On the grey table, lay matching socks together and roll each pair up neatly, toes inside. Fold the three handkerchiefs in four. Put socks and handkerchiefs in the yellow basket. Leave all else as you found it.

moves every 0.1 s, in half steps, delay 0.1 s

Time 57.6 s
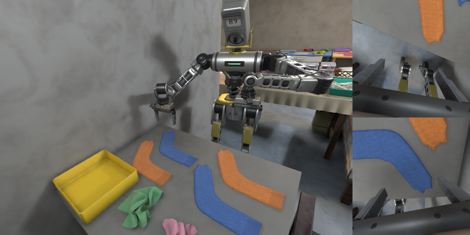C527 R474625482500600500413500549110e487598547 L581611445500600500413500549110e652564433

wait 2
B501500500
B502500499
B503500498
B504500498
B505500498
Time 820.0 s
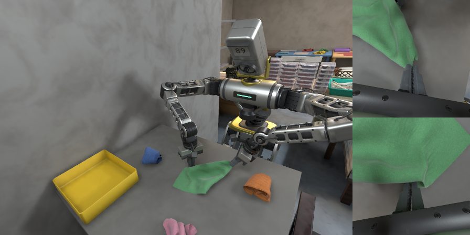C527 R507654413500600500407500463005e484573475 L554646404457587525550500586002e635570356

hold
R500500500
R500500500
hold
R500502500
R500504498
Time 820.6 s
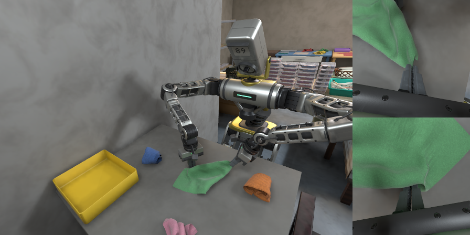C527 R507656411500600500407500463005e484574474 L555646404457587525550500586002e635570356

R500504496
R500504496500500500497
hold
R500502500500500500507
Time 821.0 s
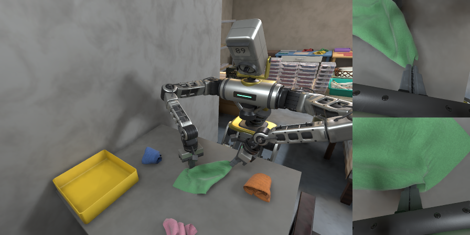C527 R507657411500600500407500463000e484574473 L555646404457587525550500586002e635570356

hold
hold
hold
R498502504500494500500
R495504510500482500500
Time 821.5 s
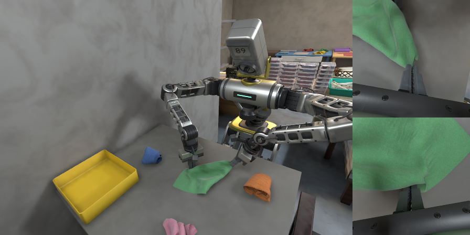C527 R507657411500600500407500463004e484574473 L555646404457587525550500586002e635570356

R491504513500474500500
R490504515500470500500
R490504515500470500500
R490504515502470500500
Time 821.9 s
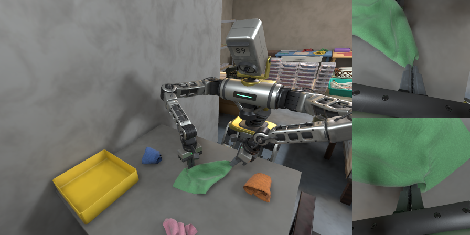C527 R506657413500600500414500449004e483575476 L555646404457587525551500586002e635570356

R488504517502470500500
R488504517500470500500
R490504517500472500500
R490504517502472500500
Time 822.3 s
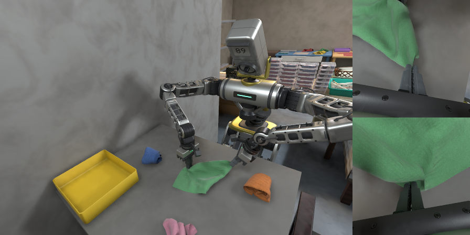C527 R504657416500600500427500431004e482575479 L555646404457587525550500586002e635570356

R490504515502470500500
R488504515500470500500
R488504517500470500500
R490504517500470500500
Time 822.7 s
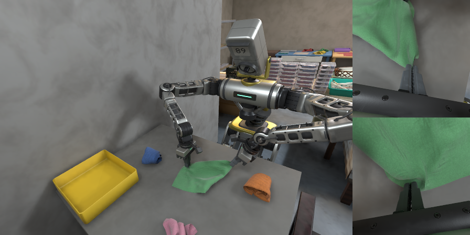C527 R502657419500600500444500417004e481575482 L555646404457587525550500586002e635570356

R490504515502470500500
R490504515502470500500
R490504517500472500500
R490504517500472500500
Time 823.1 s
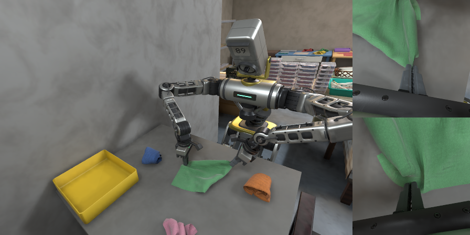C527 R500657422500600500463500407004e480576486 L555646404457587525550500586002e635570356

R488504515500470500500
R488504515502470500500
R491504513502476502500
hold
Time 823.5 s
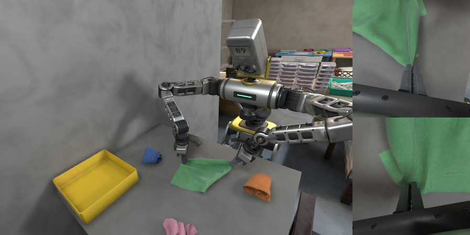C527 R498657424500600500481500402004e479576489 L555646404457587525550500586002e635570356

hold
hold
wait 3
R500498502500504500540
R498492504500508498540
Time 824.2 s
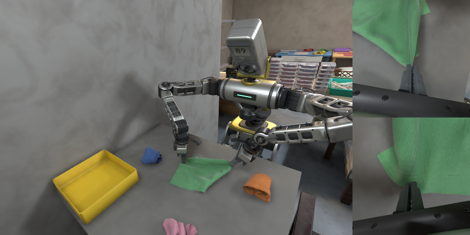C527 R498657425499600500488500401004e479576490 L555646404457587525550500586002e635570356

R497484506500516498534
R499480508500522500500
R503484506500524500500
R508492505500526500500
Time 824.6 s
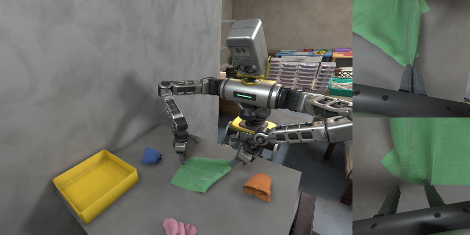C527 R497654427500600500478500403050e478575492 L555646404457587525551500586002e635570356

R510498505500526500500
R512500505500526500500
R516500506500526500500
R518500506500526500500
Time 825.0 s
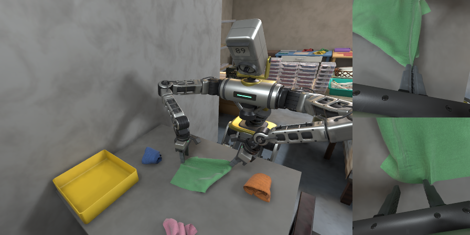C527 R500653428500600500457500410050e478574493 L555646404457587525550500586002e635570356

R518498506500524500500
R518498506500524500500e500494500
R520500506500526500500e503490494
R520500504500526500500e500496498
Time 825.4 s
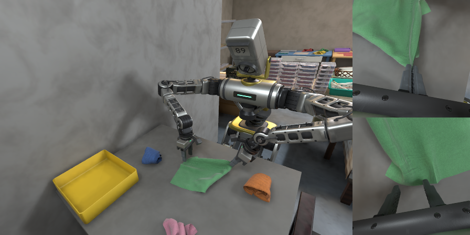C527 R503653429500600500443500418050e478574493 L555646404457587525551500586002e635570356

R520500504500524500500e500500496
R518500504500524500500
R518502504500526500500
R516500504500526498500
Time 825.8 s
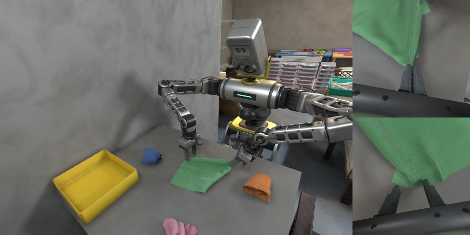C527 R507653430500600500428500430050e479573492 L555646404457587525551500586002e635570356

R514498503500524498500
R510500503500524500500
R508500501500526500500
R506502501500526500500
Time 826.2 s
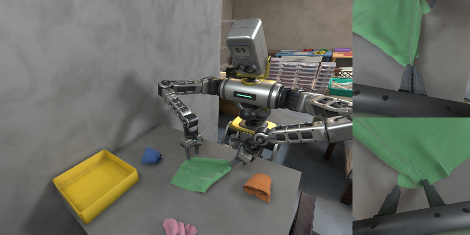C527 R510653431500600500415500447050e479574491 L555646404457587525550500586002e634570356

R504512500500526500500
R502522500500524500500
R500522500500518500500
R498516500500510500500e500500496
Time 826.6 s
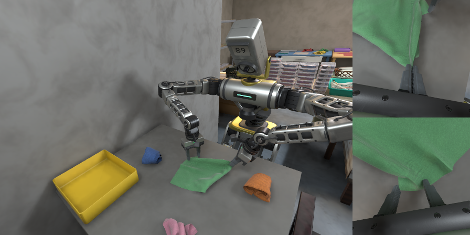C527 R511656431500600500407500464050e479575490 L555646404457587525550500586002e634570356

R498508500500504500500
R500502500500502500500
hold
hold
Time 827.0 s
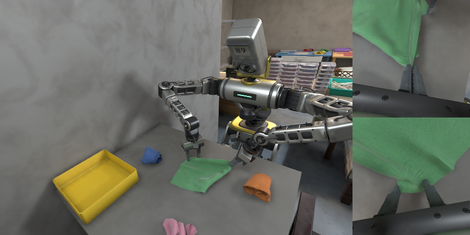C527 R511657431500600499406500467050e479575490 L555646404457587525550500586002e634570356

hold
hold
R500504502
hold
R500506502
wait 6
R500504500500500500497
hold
R500504502500500500497
hold
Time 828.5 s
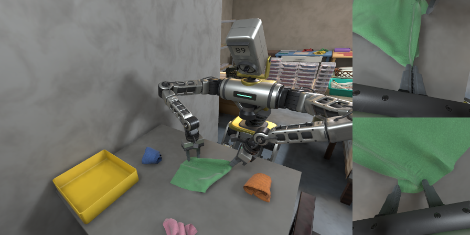C527 R511657431500600499406500467047e479575490 L555646404457587525551500586002e634570356

R500504502502500500497
hold
R498504500500500500497
hold
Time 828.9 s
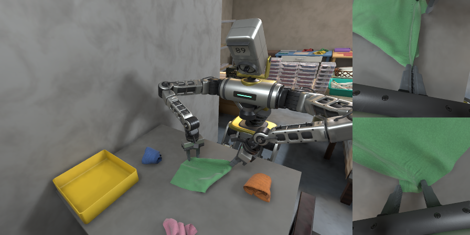C527 R511657431500600500406500467041e479575490 L555646404457587525550500586002e634570356

R500506502500498500497
R500504502
R500504502500500500497
hold
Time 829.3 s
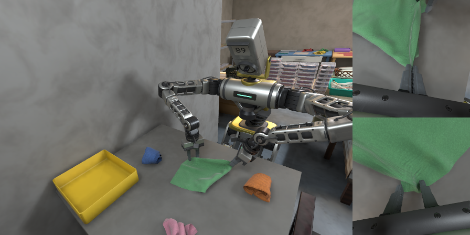C527 R511657431500600499406500467035e479575490 L555646404457587525550500586002e634570356

R500504500500500500497
hold
R500504500502500500497
hold
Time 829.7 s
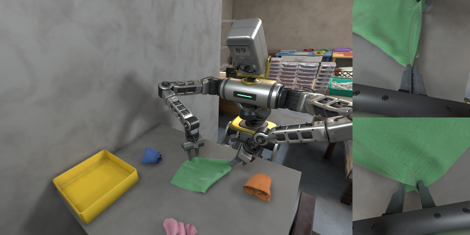C527 R511657431500600499406500467030e479575490 L555646404457587525550500586002e634570356

R500504502500500500497
hold
R500504502500498498497
hold
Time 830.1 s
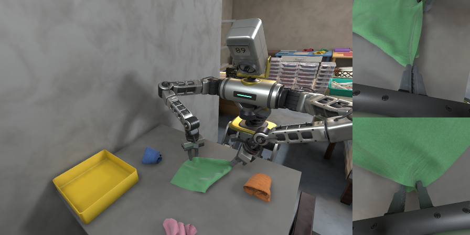C527 R511657431500600499406500467024e479575490 L555646404457587525550500586002e634570356

R500504500500500500497
hold
R500504502500500500497
hold
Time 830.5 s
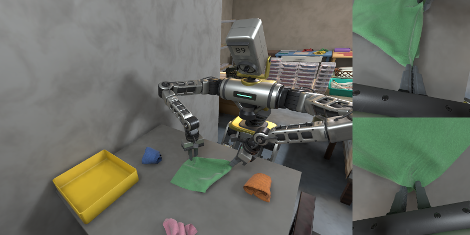C527 R511657431500600499406500467019e479575490 L555646404457587525550500586002e634570356

R500504502502500500497
hold
R500506500500500500497
hold
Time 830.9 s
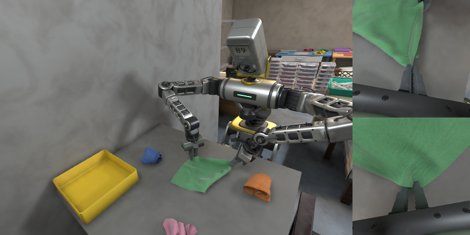C527 R511657431500600500406500467014e479575490 L555646404457587525550500586002e634570356

R500504502500498498497
hold
R498504500500500500497
hold
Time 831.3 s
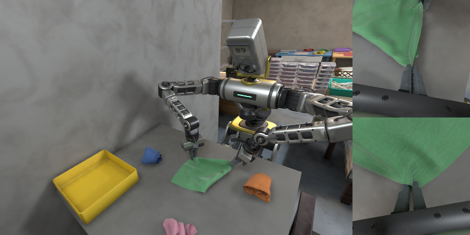C527 R511657431500600499406500466009e479575490 L555646404457587525550500586002e634570356

R500506500500500500497
hold
hold
R500504502502500500508
hold
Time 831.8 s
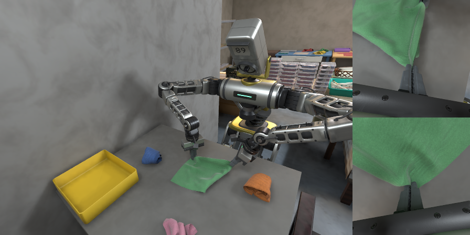C527 R511657431500600499406500467002e479575490 L555646404457587525551500586002e634570356

hold
hold
R500506500
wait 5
R500504502
hold
hold
R500506500
hold
hold
hold
R500504502
hold
hold
hold
R500506500
hold
hold
hold
R498500502498496500500 L500496500
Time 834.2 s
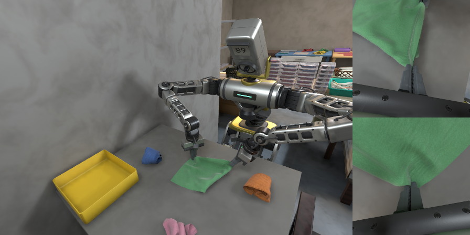C527 R511657431500600500406500467002e479575489 L555646404457587525551500586002e634570356

R498492502498490500500 L500492500
R498476504498482498500 L500482500
R499460506498476498500 L500474502498502498500
R499454510498474498500 L498470504
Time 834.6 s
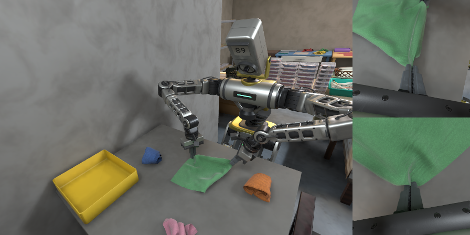C527 R511654431501600499408500460002e478574491 L555645404457587525550500586002e635569356

R497454512498474498500 L495470506500502498500
R499454514498472498500 L495470506500502498500
R498454516498472498500 L497468506498502498500
R498456518496472498500 L495466508
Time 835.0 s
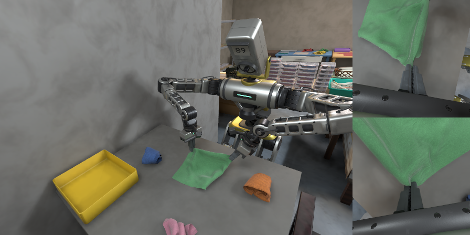C527 R510643434503600497419501441002e478571497 L554637405459588525552500586002e635565357

R496456518496474498500 L495466508500502500500
R496454518498474498500 L495466508500504498500
R498454520498474498500 L495464508
R498454522498478498500e505480533 L493462509498502498500e491472509
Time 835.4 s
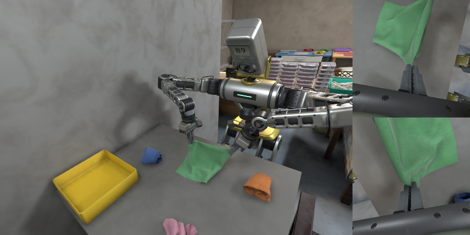C527 R510635437505600496431500428002e478568505 L553631407460588526553500585002e635561358

R498454524498486498500 L495462514496500498500
R497452526498490498500 L496462518496500496500
R499452530498492498500 L496460522
R499452532498492498500 L497458528498502496500
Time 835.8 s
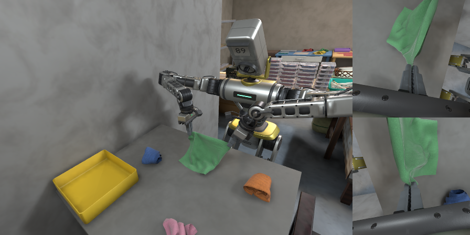C527 R509623443507600495441500419002e479564512 L552621410462590524554500584002e632555359

R497452534500492498500 L499456532498502496500
R498452538500492498500 L498456536498502496500
R498452540498494498500 L498456538498500496500
R498452544498494498500 L498454542496500496500e476458524
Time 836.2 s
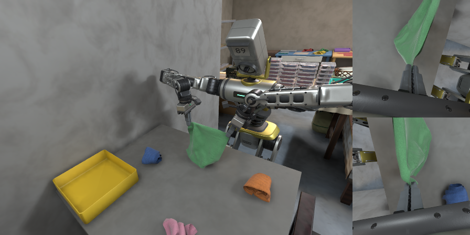C527 R509614450509599494445500416002e481564521 L551613416465591523555500584002e628549362

R497452546498492496500 L498452544e477456528
R499450548500492496500 L497450546498502498500
R499452546500492498500 L499454546498502496500
R498464536500494498500 L500466536
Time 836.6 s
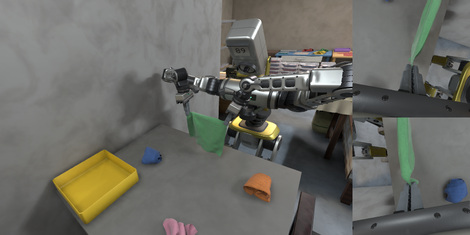C527 R509602461512599493451500413002e484564531 L551601427467592521555500583002e623541367

R500478522 L500478522498500498500
R499490510 L499490510
R500498502
hold
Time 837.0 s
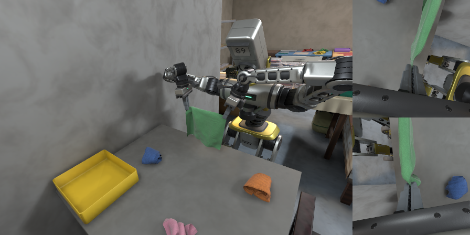C527 R508598465513599494452500412002e485565535 L551597431469593520555500583002e620537371

hold
hold
hold
hold
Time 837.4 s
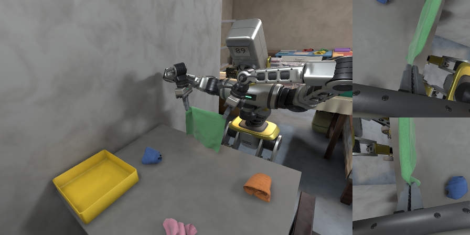C527 R508598465513599494452500412002e485565535 L551597431469593520555500583002e620537371

hold
hold
R500500500498498500500
hold
